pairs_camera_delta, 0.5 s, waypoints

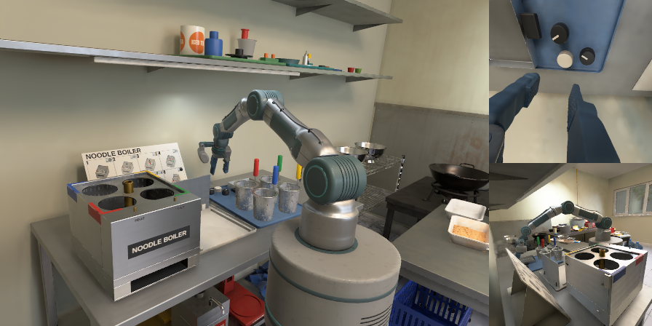R -155 42 1630, -23 75 61, -91 5 -41, 52. Base. Camera 602, 6 -96 -27

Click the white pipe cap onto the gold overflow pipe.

position x=-2 y=+80 z=+29 rotation rx=-5.0 ry=+3.8 rz=-0.9 | base forward=+0 left=+0 turn_left=+0.0
